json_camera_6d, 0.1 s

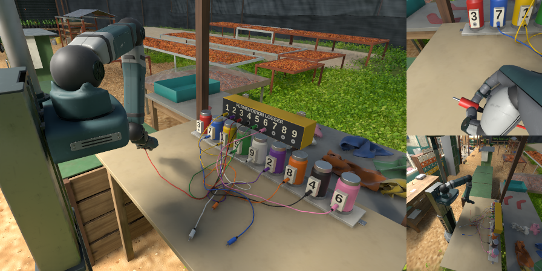R -284 63 1184, -52 42 74, 83 6 55, 0, tips 18 34 106, 18 56 108, 6 40 64. Base. Camera 1540, 0 -89 -46
{"arm": {"position": [-0.284, 0.063, 1.184], "rotation": [-0.189, -0.905, 0.382, 0.833, 0.058, 0.550], "gripper": 0.000, "thumb": [0.018, 0.034, 0.106], "index": [0.018, 0.056, 0.108], "middle": [0.006, 0.040, 0.064]}, "base": [0.000, 0.000, 0.000]}

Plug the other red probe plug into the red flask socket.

{"arm": {"position": [-0.249, 0.026, 1.205], "rotation": [0.085, -0.907, 0.412, 0.864, 0.273, 0.424], "gripper": 0.000, "thumb": [0.020, 0.055, 0.094], "index": [0.024, 0.035, 0.093], "middle": [0.006, 0.040, 0.064]}, "base": [0.000, 0.000, 0.000]}
